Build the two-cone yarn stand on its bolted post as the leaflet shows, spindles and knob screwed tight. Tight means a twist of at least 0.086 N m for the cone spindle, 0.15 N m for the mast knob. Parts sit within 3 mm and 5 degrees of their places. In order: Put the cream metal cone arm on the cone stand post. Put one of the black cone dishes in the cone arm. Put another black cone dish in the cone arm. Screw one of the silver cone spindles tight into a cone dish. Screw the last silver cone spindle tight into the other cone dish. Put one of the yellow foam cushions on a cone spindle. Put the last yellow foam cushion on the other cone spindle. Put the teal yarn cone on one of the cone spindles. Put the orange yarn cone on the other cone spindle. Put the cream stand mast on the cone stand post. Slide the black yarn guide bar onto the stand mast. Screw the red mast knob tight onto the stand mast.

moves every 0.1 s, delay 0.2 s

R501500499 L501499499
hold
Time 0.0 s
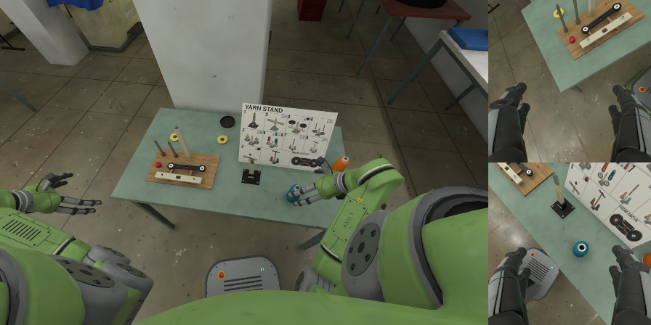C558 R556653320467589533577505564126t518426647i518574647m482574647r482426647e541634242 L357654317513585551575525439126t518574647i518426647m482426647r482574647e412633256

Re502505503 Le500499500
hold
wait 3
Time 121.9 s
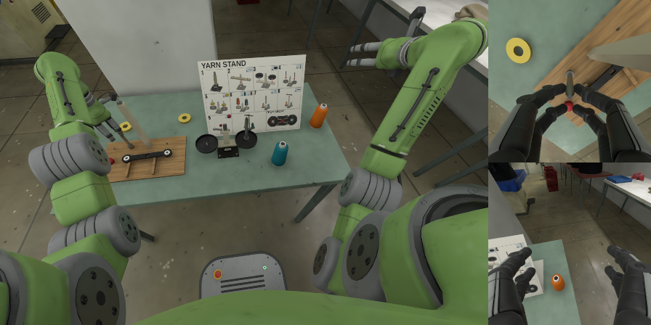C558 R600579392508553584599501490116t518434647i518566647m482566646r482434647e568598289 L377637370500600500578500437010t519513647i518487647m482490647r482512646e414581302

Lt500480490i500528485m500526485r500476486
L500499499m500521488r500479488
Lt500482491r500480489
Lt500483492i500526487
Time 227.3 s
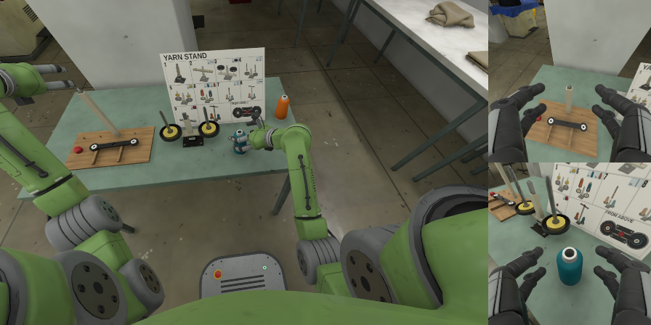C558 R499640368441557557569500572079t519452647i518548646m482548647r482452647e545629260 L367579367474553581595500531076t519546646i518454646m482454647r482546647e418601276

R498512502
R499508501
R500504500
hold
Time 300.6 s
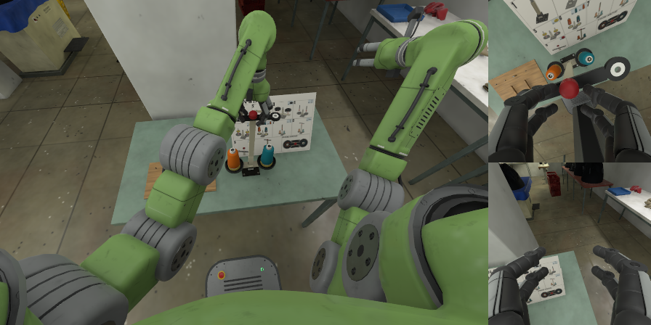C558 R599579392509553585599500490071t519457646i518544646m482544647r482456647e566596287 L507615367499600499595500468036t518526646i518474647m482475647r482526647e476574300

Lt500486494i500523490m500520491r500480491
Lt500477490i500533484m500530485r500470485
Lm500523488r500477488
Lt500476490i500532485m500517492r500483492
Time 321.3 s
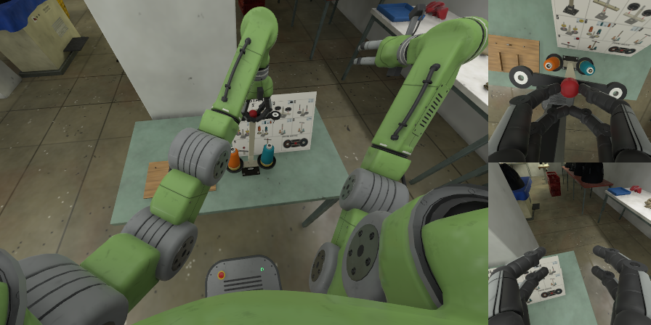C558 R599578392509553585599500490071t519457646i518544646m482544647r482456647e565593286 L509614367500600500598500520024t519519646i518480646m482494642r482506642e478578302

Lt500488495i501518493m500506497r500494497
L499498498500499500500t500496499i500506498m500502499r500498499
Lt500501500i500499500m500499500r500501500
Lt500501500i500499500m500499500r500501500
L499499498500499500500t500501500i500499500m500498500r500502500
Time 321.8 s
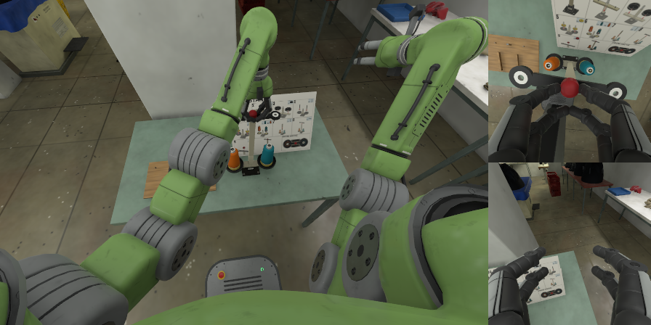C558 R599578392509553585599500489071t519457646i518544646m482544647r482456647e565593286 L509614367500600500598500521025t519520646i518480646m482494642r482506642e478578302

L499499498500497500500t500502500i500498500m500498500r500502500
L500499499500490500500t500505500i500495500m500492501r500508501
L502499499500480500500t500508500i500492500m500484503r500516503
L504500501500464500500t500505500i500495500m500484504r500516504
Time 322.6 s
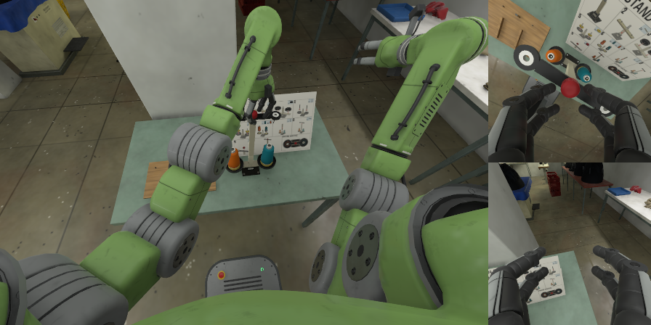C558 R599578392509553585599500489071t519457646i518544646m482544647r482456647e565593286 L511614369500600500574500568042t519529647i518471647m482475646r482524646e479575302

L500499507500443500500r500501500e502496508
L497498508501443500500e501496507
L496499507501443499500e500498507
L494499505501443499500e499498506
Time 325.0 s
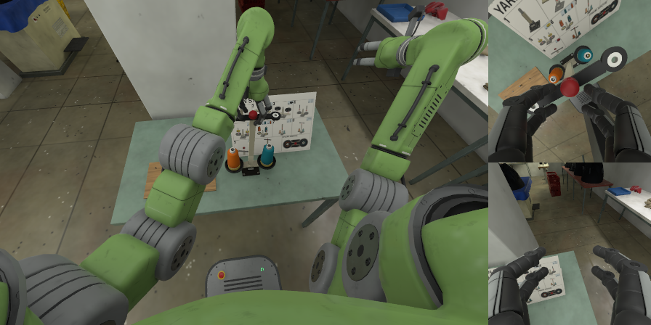C558 R599579392509553585599500489071t519457646i518544646m482544647r482456647e565594285 L507614368500600500594500465042t519529647i518471647m482472646r482528647e475574300

hold
L499499498t500497500i500503500m500502500r500497500
Lt500491500i500509500m500508500r500491500
Lt500488500i500512500m500512500r500488500
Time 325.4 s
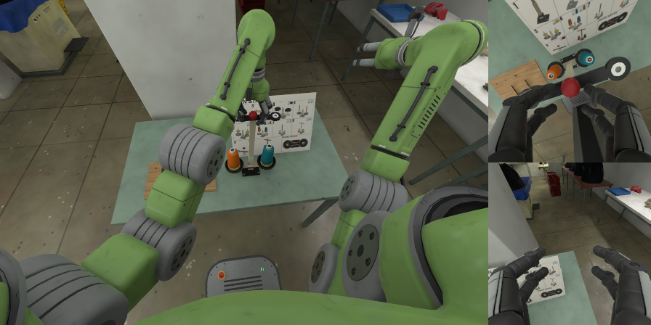C558 R599579392509553585599500490071t519457646i518544646m482544647r482456647e565594285 L507615368500600500595500469042t519529647i518471647m482472646r482528647e476573300

Lt500489500i500512500m500512500r500489500
Lt500494498i500509497m500508498r500492497
Lt500486493i500522490m500517492r500482491
L498500499500504500500t500479489i500533483m500524486r500475486
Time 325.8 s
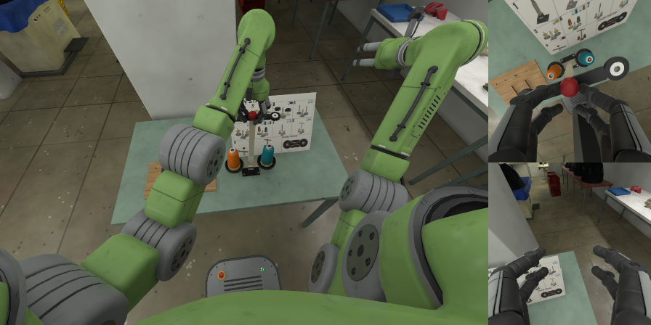C558 R599579392509553585599500489071t519457646i518544646m482544647r482456647e565594285 L507614368500600500595500469026t519520648i518478648m482484647r482516647e476573300

L496499500500523500500t500478490
L493498501500542500500t500478490m500515492r500485492
L492498503500551500500
L493498505500553500500i500532484
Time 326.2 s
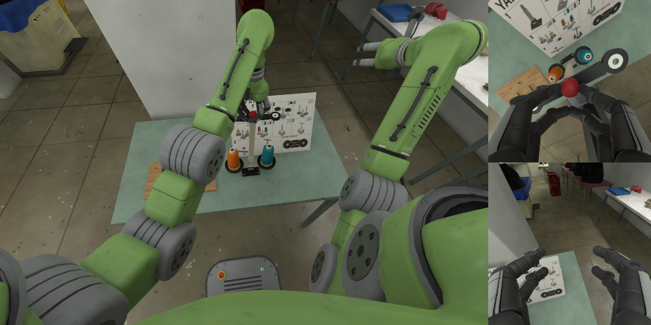C558 R599579392509553585599500490071t519457646i518544646m482544647r482456647e565594285 L506615368500600499585500448023t519519646i518480646m482494641r482505640e476574300

L495498506500554500500
Re500501501 L497499506500554499500e500500507
L498499506500554499500e500496506
L500498506501553500500e502496507
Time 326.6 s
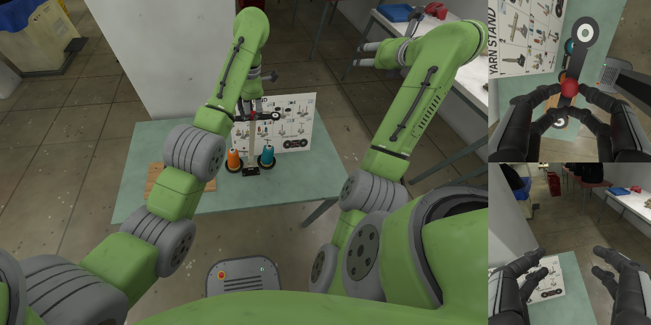C558 R599579392509553585599500489071t519457646i518544646m482544647r482456647e565594285 L504615371499600499522500402023t519519646i518480646m482494641r482505640e475577303

L501498506501553500500e503497508
L503498505500554500500e504497508
L504498504500554500500e504497507
L505499503500553500500e504497506
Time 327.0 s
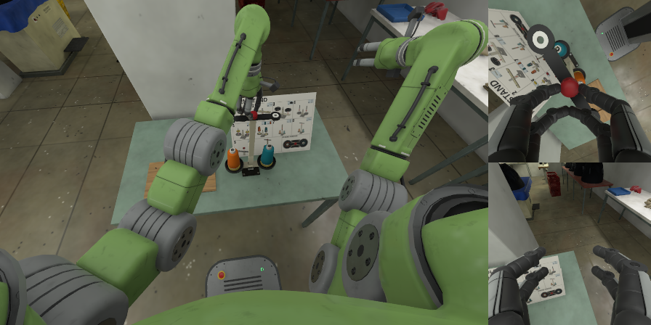C558 R599578392509553585599500489071t519457646i518544646m482544647r482456647e565594286 L505614375499600500437499423023t519519646i518480646m482494641r482505640e476575306

L506499502500553500500e504498505
L507498500500554499500e505499504
L507498498500554499500e505499502
L507498497500554500500e505499501
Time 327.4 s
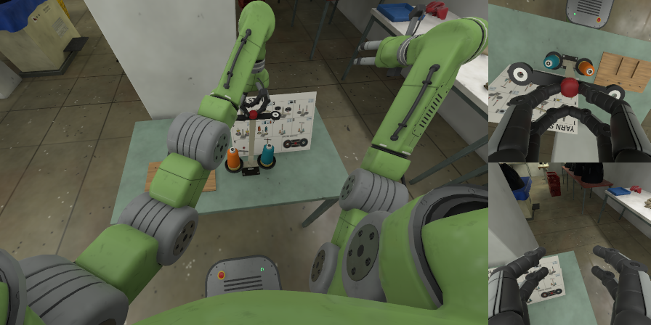C558 R599578392509553585599500489071t519457646i518544646m482544647r482456647e565593286 L507614376499600500402499482023t519519646i518480646m482494641r482505640e478573308

L507499495500553500500e505500500
Re500499502 L506498493500551500500e504501499
L503498494500540500500e502501498
L501498495500527500500e501498499
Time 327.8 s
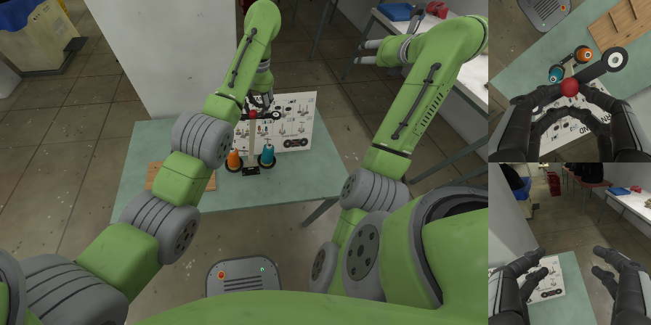C558 R599577392509553585599500489071t519457646i518544646m482544647r482456647e565593286 L511613375500600500418500558023t520519646i518481646m482494641r482505640e480573308

L500498495500517500500e501498499
L500498496500511500500e501499500
L499498497500507500500t498478490i501531485
L499498497500503500500i501531485
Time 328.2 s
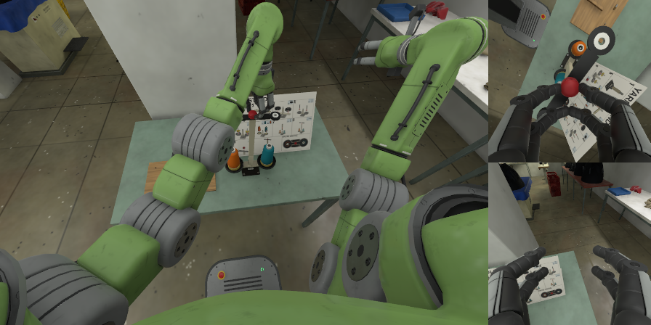C558 R599578392509553585599500490071t519457646i518544646m482544647r482456647e565593285 L512614374500600500445500583022t520519646i518481646m482494641r482505640e480574307

L498498498500497500500i501531484
L498498499500491500500i502531484
L497498500500484500500i502531485
L497498500500480500500i502531484
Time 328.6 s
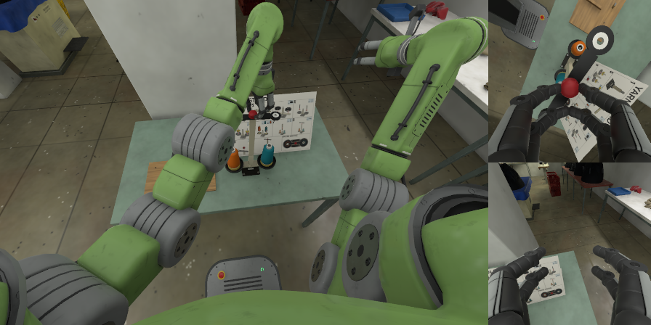C558 R599578392509553585599500490071t519457646i518544646m482544647r482456647e565593285 L512614374500600500444500583022t520519646i518481646m482494641r482505640e480574307

L497498500500486500500i502531484
Li502531484
L499499498500499500500i502531484
Li502531484
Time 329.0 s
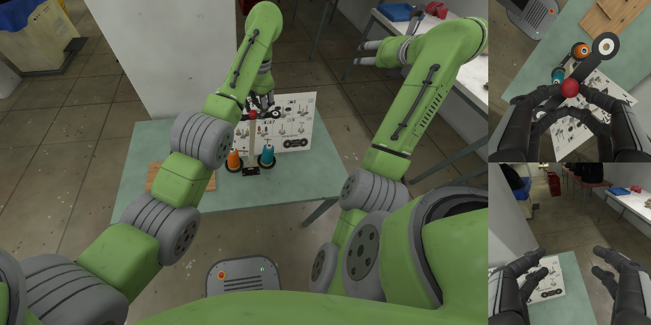C558 R599578392509553585599500489071t519457646i518544646m482544647r482456647e565593286 L511614375500600500427500569023t518519646i518481646m482494641r482505640e480572307

Li502531484
Lt500483493i501524489m500511494r500489494
Lt500494498i501509497m500504498r500496498
Lt500501500i500499500m500499500r500501500
L498498498500499500500t500501500m500499500r500501500
Lt500501500i500499500m500499500r500502500
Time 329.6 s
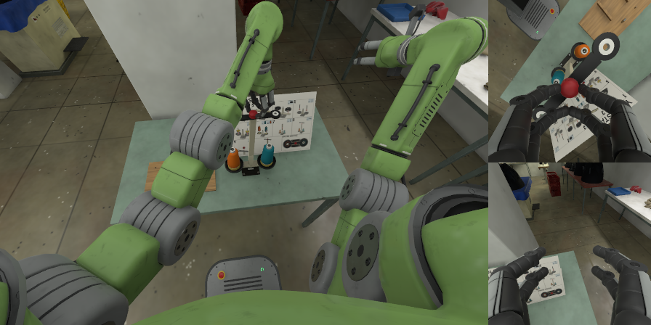C558 R599578392509553585599500489071t519457646i518544646m482544647r482456647e565593286 L511614375500600500427499568024t518519646i518480646m482493641r482505641e480572307

Lt500502500i500499500m500498500r500502500
Lt500506500i500495500m500492502r500508502
L499494498t500509500i500491500m500484504r500517504
L499489498t500506500i500493500m500483504r500518504
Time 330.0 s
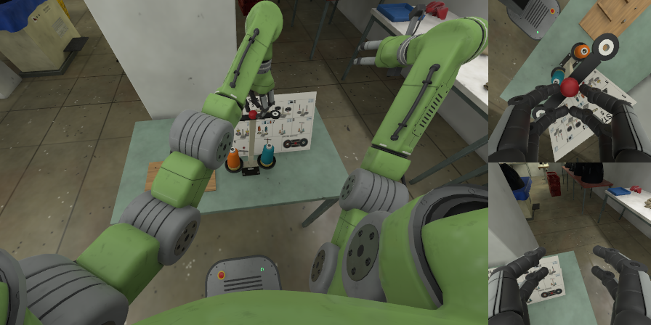C558 R599578392509553585599500489071t519457646i518544646m482544647r482456647e565593286 L511613375500600500426499568029t518523646i518477647m482491641r482508641e480571307

L499485498m500487503r500514503
L499485498i500499500r500508502
L498490498m500496501
L498496498r500502501
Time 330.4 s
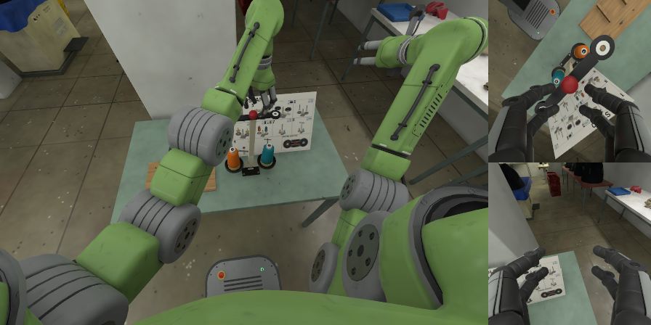C558 R599578392509553585599500489071t519457646i518544646m482544647r482456647e565593286 L511610375500600500426499568044t518530646i518470647m482474646r482525645e480568307

hold
Lm500499500r500501500
L498499498501499499500
L493497496503499498500
L485496493506500497500
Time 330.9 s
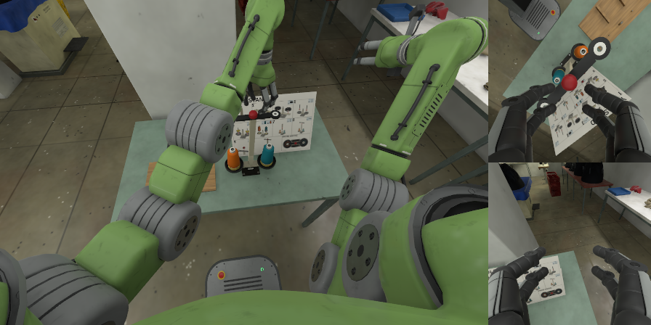C558 R599578392509553585599500489071t519457646i518544646m482544647r482456647e565593286 L511607375500600500426499568044t518530646i518470647m482471647r482529647e480566307

L475493491511500495500
L468491488514500494500
L461488485517500493500
L456487485519500492500
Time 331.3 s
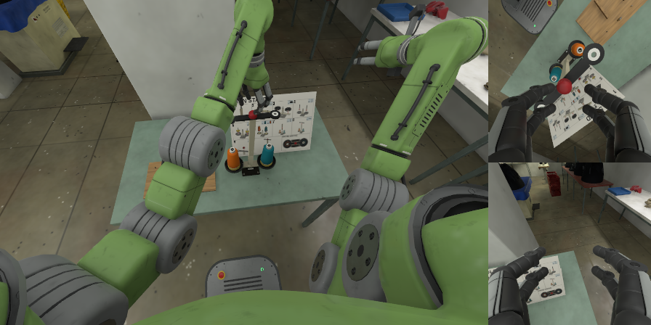C558 R599578392509553584599500490071t519457646i518544646m482544647r482456647e565593285 L506606374504599510426496567044t518530646i518470647m482470647r482530646e474573301

L454487485520500492500
L455488485520500493500
L456488485520500493500
L457488486519500493500
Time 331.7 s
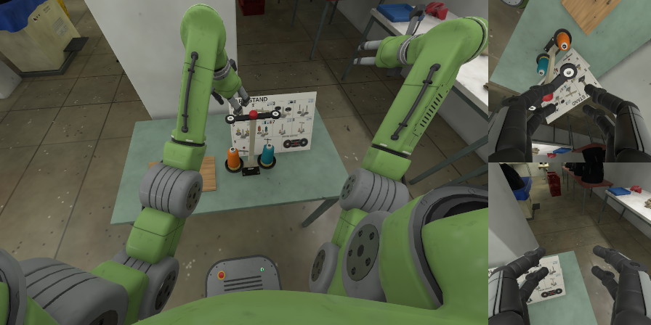C558 R599578392509553585599500490071t519457646i518544646m482544647r482456647e565593286 L486599369518589541424485564044t518530646i518470647m482470647r482530646e459595284

L461489487517500494500
L467492489515500495500
L474493491512500496500
L481495493509500497500
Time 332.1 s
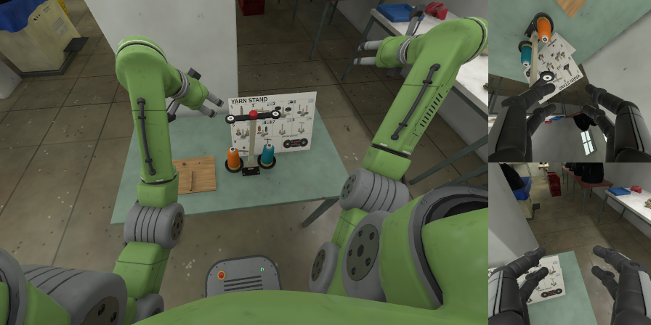C558 R599578392509553585599500490071t519457646i518544646m482544647r482456647e566593286 L471595365525574562423477559044t518530646i518470647m482470647r482530646e451606275

L490497496
hold
hold
L499500499501499500500
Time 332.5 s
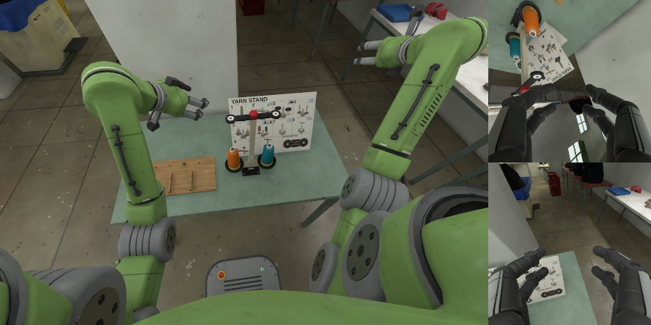C558 R599578392509553585599500490071t519457646i518544646m482544647r482456647e566593286 L463592362529564571422473556044t518530646i518470647m482470647r482530646e447612270

hold
L499499498500500500500
hold
hold
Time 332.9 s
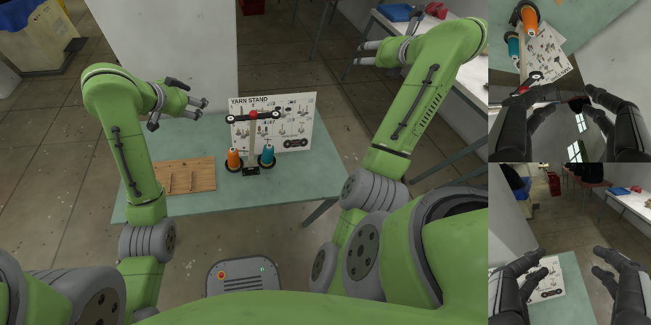C558 R599578392509553585599500490071t519457646i518544646m482544647r482456647e565593286 L462592362528564572421473555044t518530646i518470647m482470647r482530646e447613269

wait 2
L500500499
hold
L499500499
L499500499
